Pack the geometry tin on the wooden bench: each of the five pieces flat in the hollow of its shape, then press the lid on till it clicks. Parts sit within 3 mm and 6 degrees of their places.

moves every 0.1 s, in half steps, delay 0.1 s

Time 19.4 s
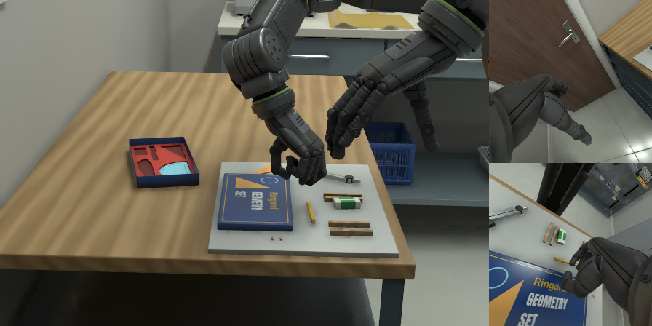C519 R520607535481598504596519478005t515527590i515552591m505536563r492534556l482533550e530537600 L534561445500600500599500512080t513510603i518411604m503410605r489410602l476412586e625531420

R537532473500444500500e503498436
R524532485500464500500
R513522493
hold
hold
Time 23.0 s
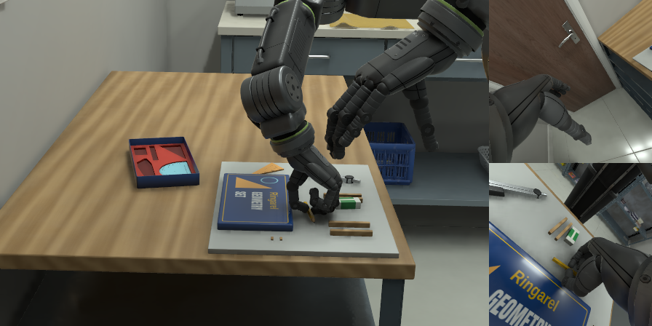C519 R524618532481598499598519504000t515531590i516546591m505536559r492533553l482533548e530541593 L534561445500600500599500512080t513510603i518411604m503410605r489410602l476412586e625531420

Rt500504499r500500498l500500498
Rm500500497r500500498l500500498
hold
Rr500501498l500501498
hold
R501498502t501504498m500501499
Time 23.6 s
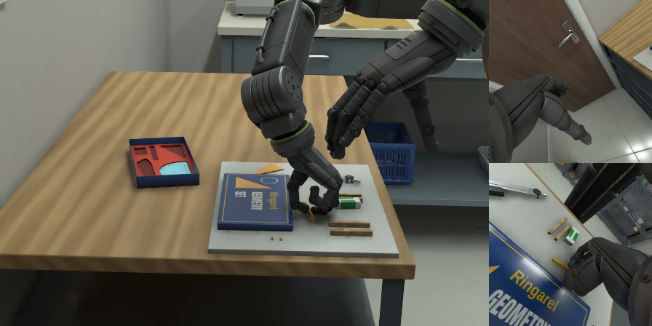C519 R524618532481598499598519504000t514531590i516546591m505536555r492534549l482534545e530541593 L534561445500600500599500512080t513510603i518411604m503410605r489410602l476412586e625531420

R501496502
R501494502r500501499l500501499
R501486502
R501470504
R491458514500514500500e501472519
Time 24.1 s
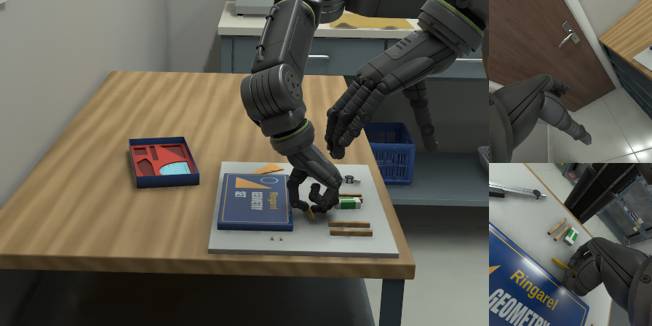C519 R524616532481598499598519504000t515531590i516546592m505537554r492535548l482535544e530540593 L534561445500600500599500512080t513510603i518411604m503410605r489410602l476412586e625531420

R472450533499538498500e500472544
R451456552499564496500e501476566
R437470567498584494500e503488586
R429484576498594494500e505494590
R427494580497598492500e508502590
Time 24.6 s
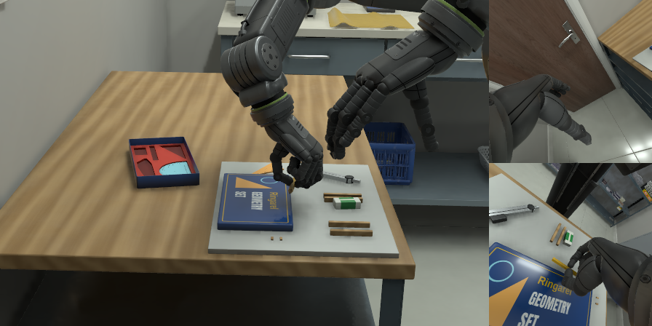C519 R515609541485599506592516465000t515531590i516546592m505537554r492535548l482535544e531535606 L534561446500600500599500512080t513510603i518411604m503410605r489410602l476412586e625531420

R426498578495598494500e514498588
R427500580495598494500e517502586
R425500581495598496500e521516591
R425500581495600496500e523518587
R425500581493600497500e526512580
